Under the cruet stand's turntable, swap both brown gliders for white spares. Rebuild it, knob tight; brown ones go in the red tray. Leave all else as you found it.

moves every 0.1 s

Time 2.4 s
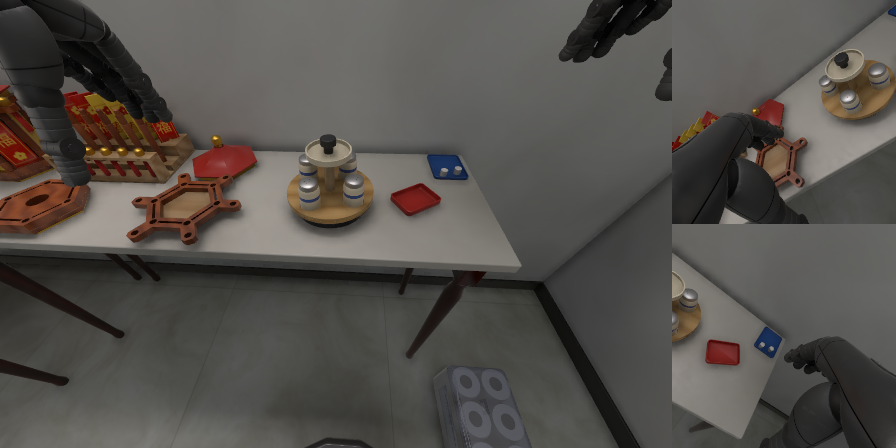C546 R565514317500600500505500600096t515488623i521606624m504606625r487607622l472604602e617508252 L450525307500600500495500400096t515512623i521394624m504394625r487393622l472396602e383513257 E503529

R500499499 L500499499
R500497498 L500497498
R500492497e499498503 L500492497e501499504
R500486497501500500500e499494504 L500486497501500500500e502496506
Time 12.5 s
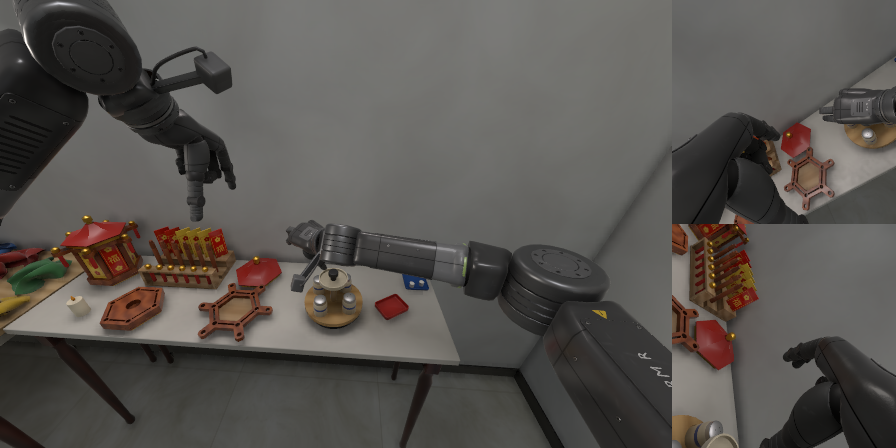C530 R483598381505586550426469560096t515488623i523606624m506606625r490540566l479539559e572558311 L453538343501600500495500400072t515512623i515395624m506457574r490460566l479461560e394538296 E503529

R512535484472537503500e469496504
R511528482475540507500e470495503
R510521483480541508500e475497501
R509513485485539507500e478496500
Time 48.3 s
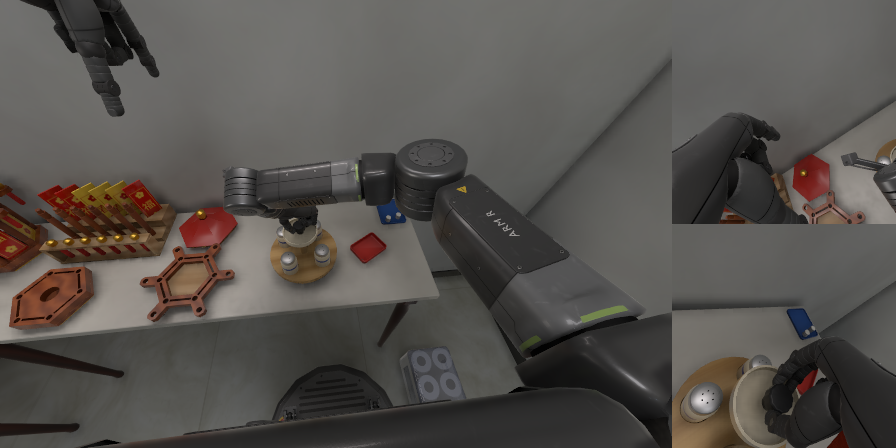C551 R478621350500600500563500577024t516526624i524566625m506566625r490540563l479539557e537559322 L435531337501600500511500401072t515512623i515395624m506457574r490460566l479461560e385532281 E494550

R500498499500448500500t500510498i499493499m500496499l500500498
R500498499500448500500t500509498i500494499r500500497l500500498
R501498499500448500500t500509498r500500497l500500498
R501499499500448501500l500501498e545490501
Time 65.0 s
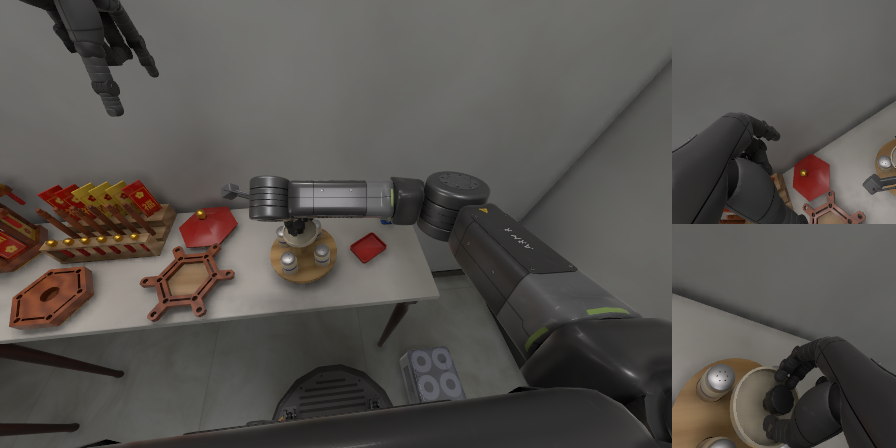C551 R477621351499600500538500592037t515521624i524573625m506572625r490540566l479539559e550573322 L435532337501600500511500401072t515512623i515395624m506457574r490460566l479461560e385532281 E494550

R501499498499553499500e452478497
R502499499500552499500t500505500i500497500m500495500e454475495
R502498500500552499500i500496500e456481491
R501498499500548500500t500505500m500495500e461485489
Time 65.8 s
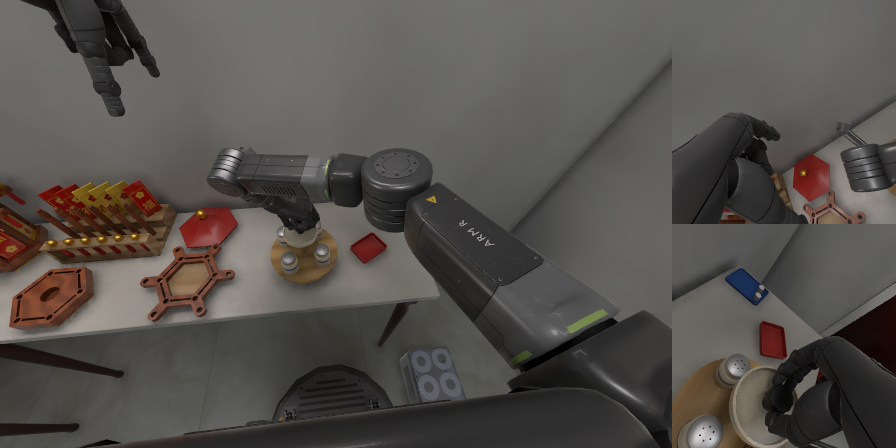C551 R478621351500600500597500523027t515525625i524567626m507568626r490540566l479539559e524560318 L435532337501600500511500401072t515512623i515395624m506457574r490460566l479461560e385532281 E494550

R501499499500460500500t501509498i499498499m499493498r500500498l500501499
R501499499500451501500t500514496i499496498m499492497r500500497l500500497e536500513
R502499499500449501500t500514496i499494498l501500497e542506512
R501498499500448500500t499515496m500492497r500500497l501500497
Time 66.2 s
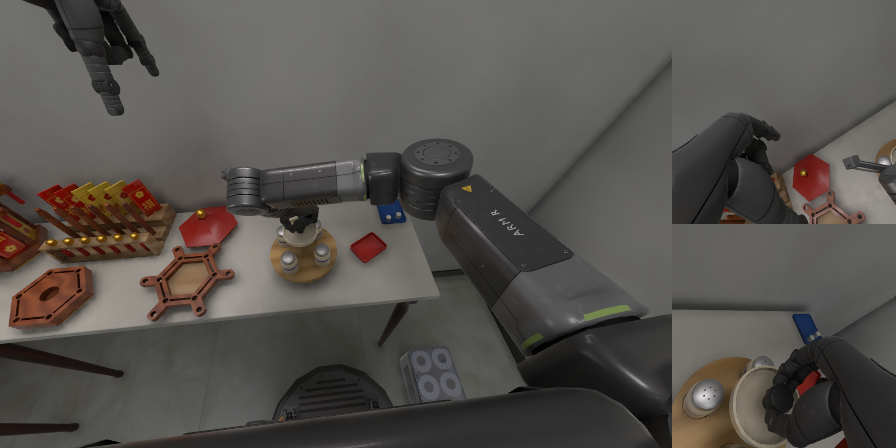C551 R478620350500600500558500582024t516527624i523567625m505566625r490540563l479539557e539559323 L435531337501600500511500401072t515512623i515395624m506457574r490460566l479461560e385531282 E494550

R501498500500449500500r500500497e543498507
R501498500500449500500r500500497l500500498
R501498499501448500500m501493498r500500497l500500498
R501498499501448501500
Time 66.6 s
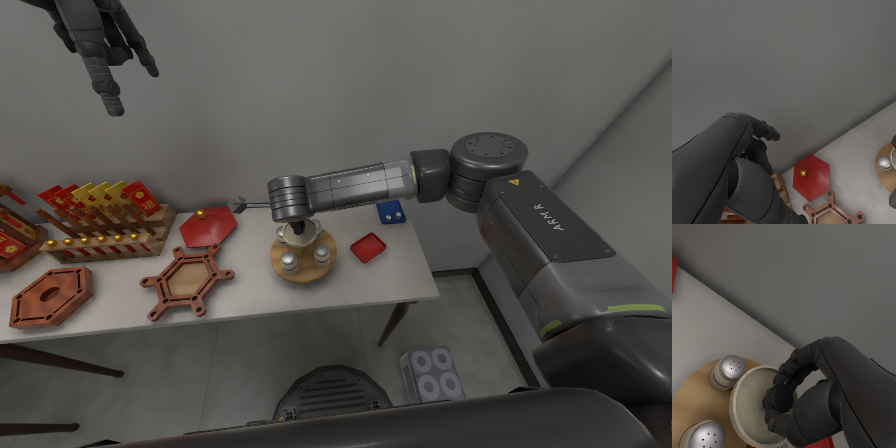C551 R477620350501600500484500599024t516527624i523567625m506566626r490540560l479539554e557557325 L435532337501600500511500401072t515512623i515395624m506457574r490460566l479461560e385532281 E494550

R501498500500448501500t498514496r500501497l500501498e542491498
R501498500499451500500
R501498500500456500500
R501499499500460501500r499501498l500501499e517491497
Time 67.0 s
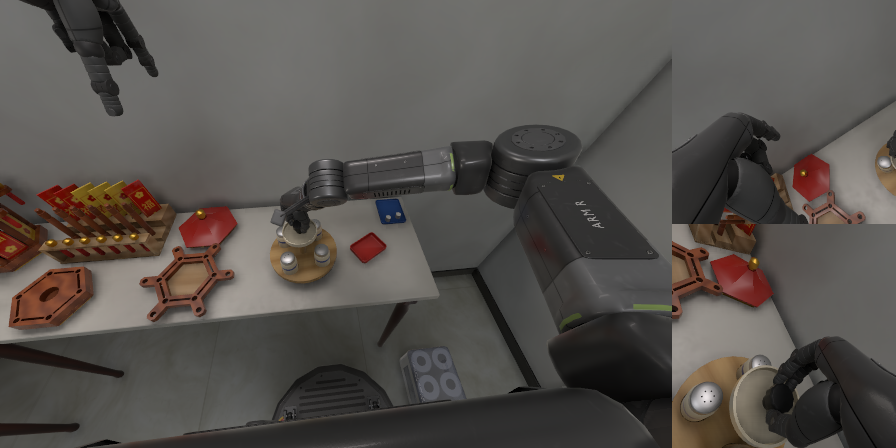C551 R477620350501600501424500565024t515527624i523567625m507567626r491541557l479540552e571554324 L435531337501600500511500401072t515512623i515395624m506457574r490460566l479461560e385532281 E494550

R501499499499463501500
R501498500499466501500
R501498500500467500500
R501498500501466500500i500495499r500502499l500501499e496523500
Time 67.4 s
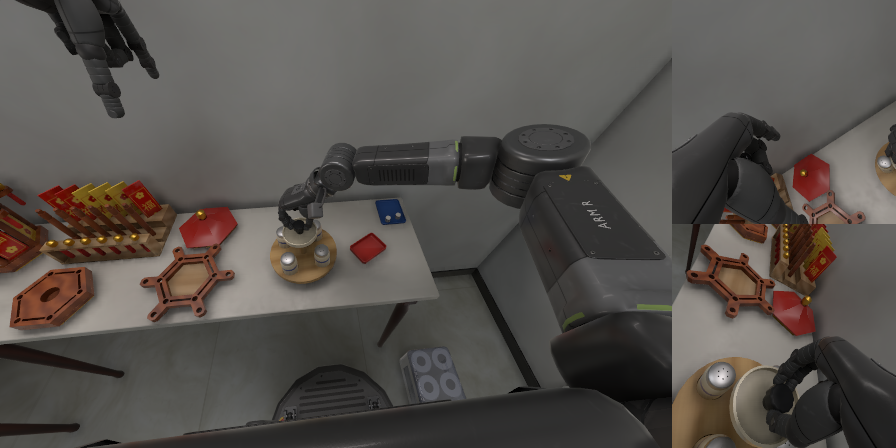C551 R477621350501600500402501520024t515527624i523567625m507567626r490542556l478541551e574554324 L435532337501600500511500401072t515512623i515395624m506457574r490460566l479461560e384532281 E494550

R500498500501463500500e491539498
R500498500500461501500e482544497
R501499500500457500500
R501499499500452500500
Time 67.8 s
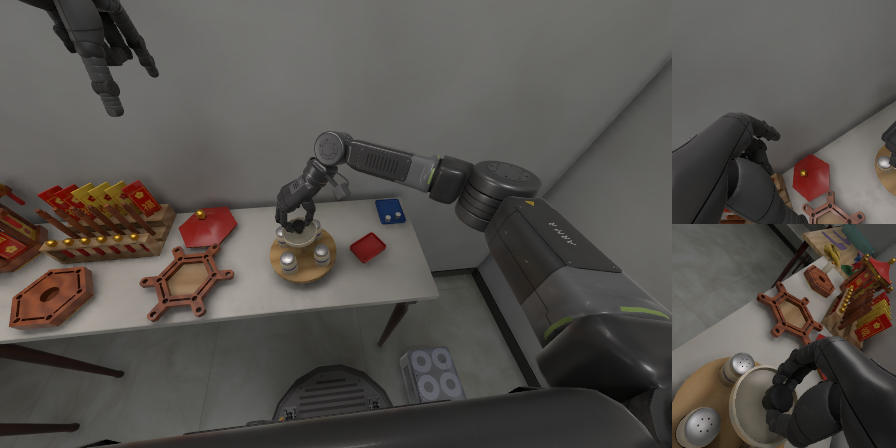C551 R477620351500600500408500460024t515527624i524567625m507567626r490543555l478542550e566568323 L435532337500600500511500401072t515512623i515395624m506457574r490460566l479461560e384532281 E494550

R500498499500456500500
R500498499500466500500
R501498498500479499500
hold
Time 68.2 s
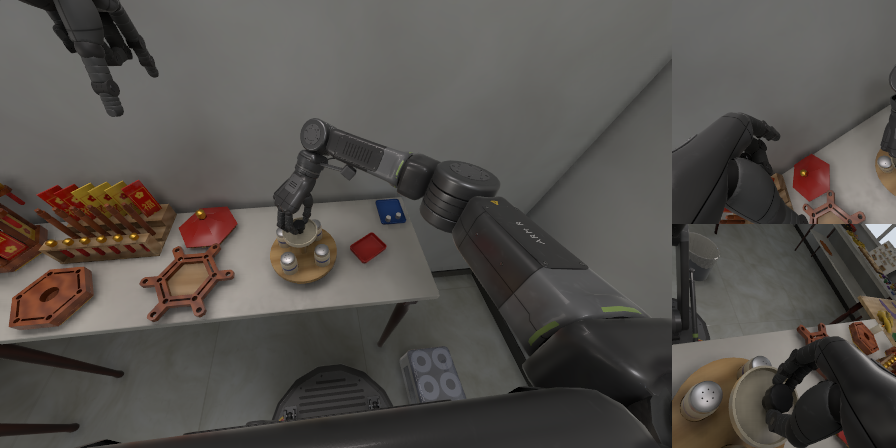C551 R478620350499600500433499426024t515527624i524566625m507566626r490543555l478542550e552568323 L435532337501600500511500401072t515512623i515395624m506457574r490460566l479461560e385532281 E494550

hold
hold
hold
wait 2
R501498499500501500500t499511498i499497499m499494498
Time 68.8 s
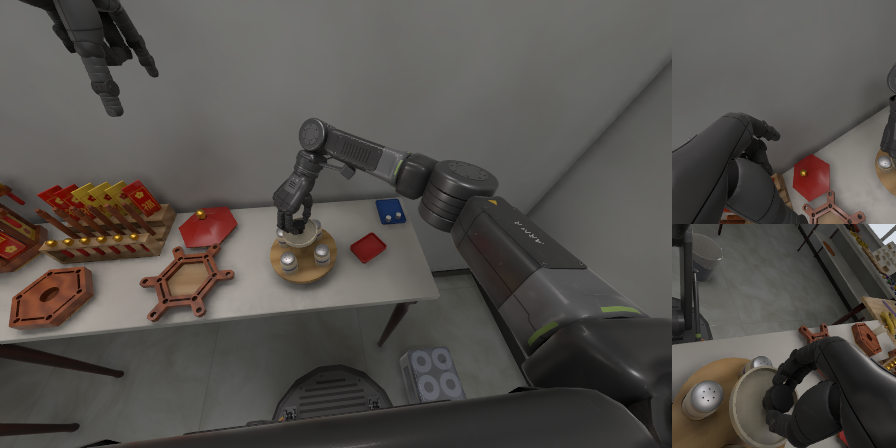C551 R478620350500600500433500426024t515527624i524566625m507566626r490543555l478542550e551568323 L435532337501600500511500401072t515512623i515395624m506457574r490460566l479461560e385532281 E494550

R501499499500504500500t500504499i500499499m500498499
R501499499501512500500t500499500i500501500m500501500
R501499499501523500500i500501500
R501499499500536500500t500499500i500502501m500502500
